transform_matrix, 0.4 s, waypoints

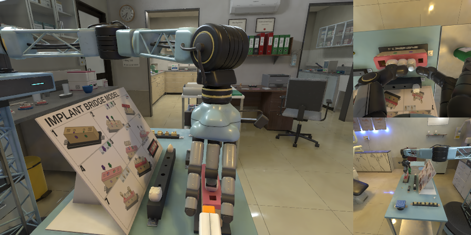R 906 -95 968, 0 0 -100, 0 -100 0, 17, tips 0 -21 158, 30 125 157, 0 19 160, -30 122 159. Camera 917 -481 1224, -23 93 -29, 97 23 -1
matrix: 1.000 -0.003 0.001 0.906 -0.003 -1.000 -0.001 -0.095 0.001 0.001 -1.000 0.968; gripper: 0.017; thumb: 0.000 -0.021 0.158; index: 0.030 0.125 0.157; middle: 0.000 0.019 0.160; ring: -0.030 0.122 0.159

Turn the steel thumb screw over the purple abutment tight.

matrix: 0.837 0.547 0.001 0.907 0.547 -0.837 0.001 -0.094 0.001 -0.001 -1.000 0.967; thumb: 0.000 -0.022 0.158; ring: -0.030 0.125 0.156
